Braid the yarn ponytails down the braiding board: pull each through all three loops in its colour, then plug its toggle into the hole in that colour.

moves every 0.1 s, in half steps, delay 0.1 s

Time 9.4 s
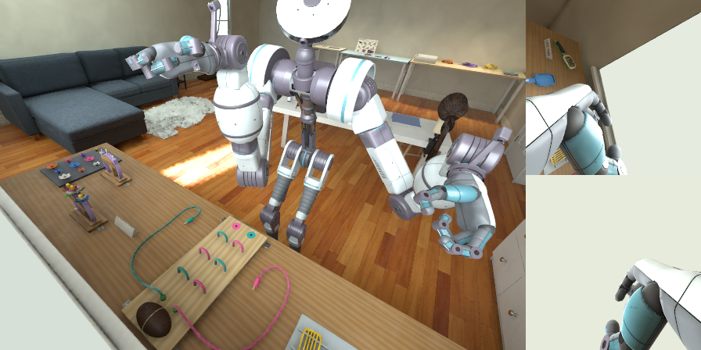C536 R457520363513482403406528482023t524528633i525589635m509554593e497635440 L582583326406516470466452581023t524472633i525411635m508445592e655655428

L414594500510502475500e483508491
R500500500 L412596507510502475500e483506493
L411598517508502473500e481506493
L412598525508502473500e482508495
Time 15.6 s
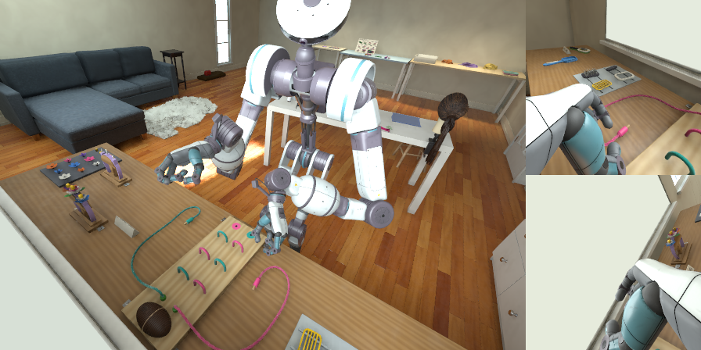C536 R442613388495538408402514511023t524528633i525589635m509554593e466675508 L508677384453583470443498582016t524467633i526417635m508446593e625670429

R507614572526500504500e468504613
R510608573526500504500e470498611
R510600573526498504500e472492604
R512594573524498504500e473488598
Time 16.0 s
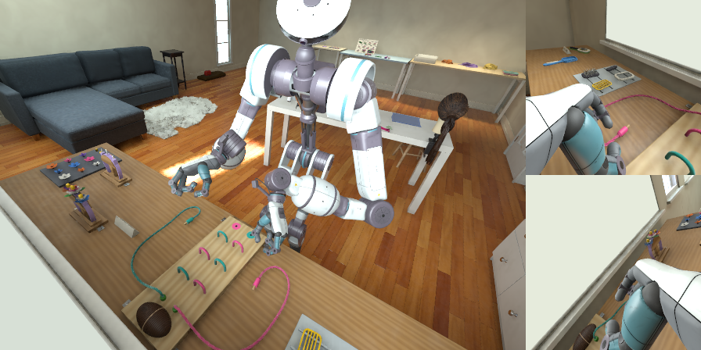C536 R444637404493555417401508514023t524528633i525589635m509554593e460676533 L508677384453583469443498582016t524467633i526417635m508446593e625670429

R514588575524498502500e477484594
R514576573522498502500e478480586
R513568569520498502500e480478578
R513564565520498500500e481478570
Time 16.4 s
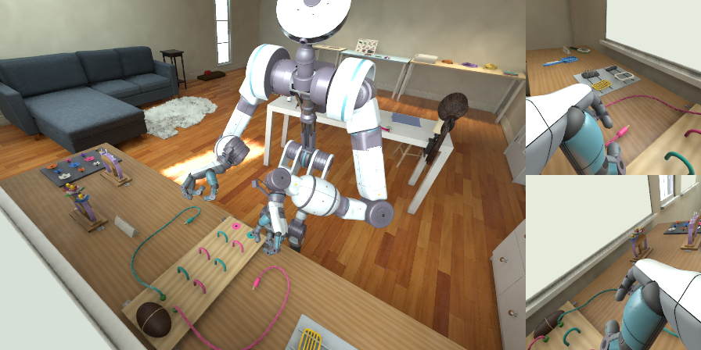C536 R447656420492567426401503514023t524528633i525589635m509554593e455673554 L508677384453583469443498582016t525467633i526417635m508446593e625670429

R512552559518496501500e482478559
R512546553516496501500e484478551
R509538545512498501500e487482543
R507528538510500499500e491484535
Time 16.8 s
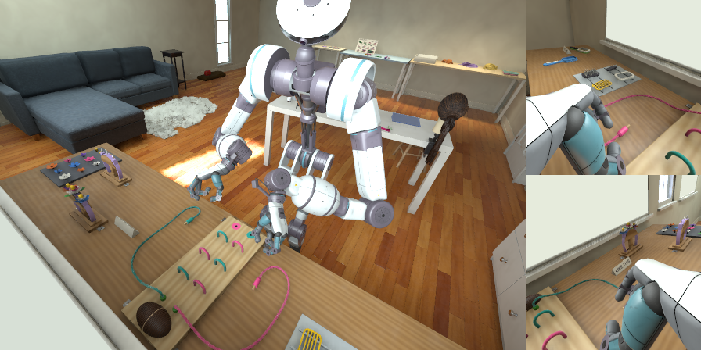C536 R449667433493575435401501512023t524528633i525589635m509554593e451668568 L508677384453583469443498582016t525467633i526417635m508446593e625670429

R506522530508498499500e492486525
R503516520506498500500e493490517
R503510512504500500500e497496508
hold
